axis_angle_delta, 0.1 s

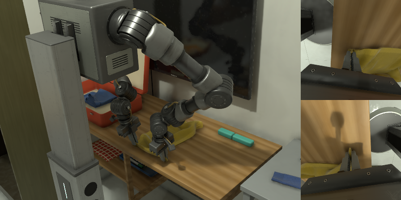R 242 -163 782, 20 11 -97, -98 1 -20, 6. L 240 36 782, 20 -11 -97, 98 1 20, 4. Base. Camera -670 -1122 1727, 60 67 -44, 72 -69 -7

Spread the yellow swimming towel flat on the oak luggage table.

right position: 0.0 0.0 0.2; gripper: 3.7
left position: 0.0 0.1 0.1; gripper: 3.7
base: 0.0 0.0 0.0
